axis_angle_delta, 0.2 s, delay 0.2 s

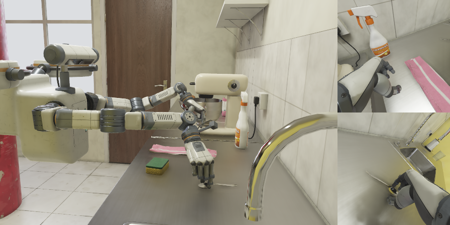R 631 -206 929, 9 -3 -100, 45 -89 7, 18, tips 15 24 124, 15 70 125, 7 43 75, -10 40 66, -21 39 60. L 581 268 1008, -6 -44 -90, -99 11 1, 24, tips 15 -19 124, 15 -74 125, 6 -43 74, -10 -40 66, -21 -39 60. Camera 610 -1075 1333, -12 97 -19, 99 13 2

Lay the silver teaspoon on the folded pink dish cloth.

right position: 0.0 0.0 -0.5; rotation: -0.11 -0.99 -0.07 0.1; gripper: 1.8; thumb: 0.0 0.0 0.0; index: 0.0 0.0 0.0; middle: 0.0 0.0 0.0; ring: -0.1 0.0 0.0; little: 0.1 0.0 -0.1
left position: 0.0 0.0 0.0; gripper: 2.5; thumb: 0.0 0.0 -0.1; index: 0.0 0.0 0.0; middle: 0.0 0.0 -0.1; ring: 0.0 0.0 0.0; little: 0.0 0.0 0.0
